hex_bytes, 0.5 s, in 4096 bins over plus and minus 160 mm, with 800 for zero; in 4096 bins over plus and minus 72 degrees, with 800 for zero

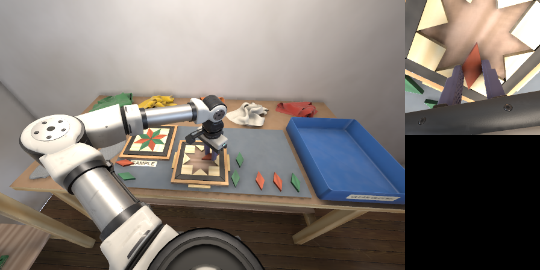R 33 502 392, 0 100 0, -67 0 74, 28. Base. Camera 545, 0 71 71, 100 0 0

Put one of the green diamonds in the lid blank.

7FA7F37CF8008008009AD800800800
